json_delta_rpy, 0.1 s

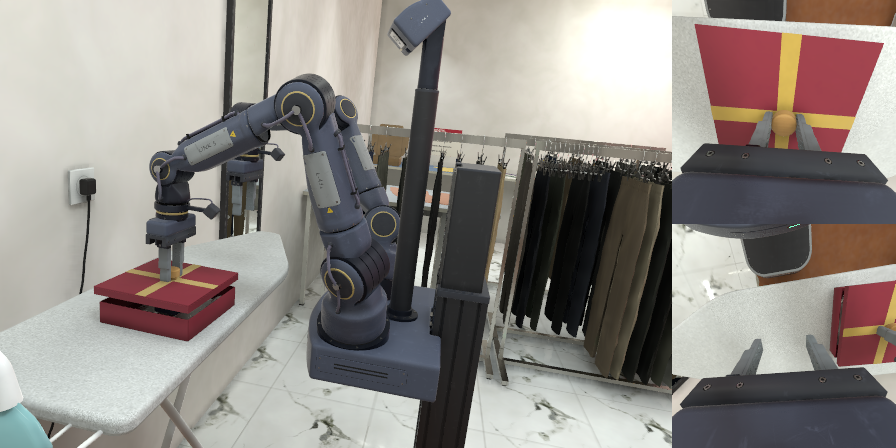R 388 -2 1076, 0 0 -100, 6 100 0, 63. L 444 240 973, 0 0 -100, 5 100 0, 33. Base. Camera -74 1133 1339, 19 -96 -23, -97 -21 9

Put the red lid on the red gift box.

{"left": {"position": {"x": -0.4, "y": -0.7, "z": -2.0}, "grip": 0.21}}
